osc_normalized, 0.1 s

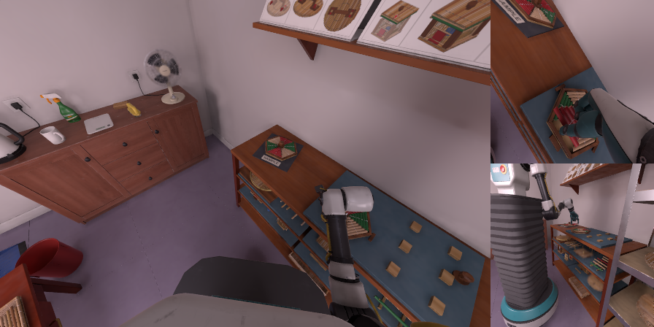R 409 -326 913, -18 -4 -98, 91 -37 -16, 0, tips 20 27 128, 20 41 64, 6 36 73, -13 107 121, -19 34 63. Base. Camera 68 6 1559, 65 8 -76, 12 -99 0

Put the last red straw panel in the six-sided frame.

[-0.073, -0.025, -0.060, 0.000, 0.000, 0.000, 1.00, 0.000, 0.000, 0.000, 0.000, 0.000, 0.000, 0.000, 0.000, 0.000, 0.000, 0.000, 0.000, 0.000, 0.000, 0.000, 0.000, 0.000, 0.000]
